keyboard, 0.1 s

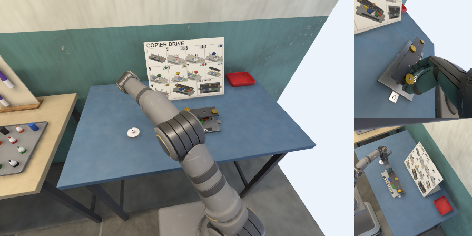R -63 500 480, 0 100 0, 100 0 4, 33, tips 12 17 105, 20 62 105, 5 62 106. Base. Head -9 47. Camera 574, 0 73 69, 100 0 0

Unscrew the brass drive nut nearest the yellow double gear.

-
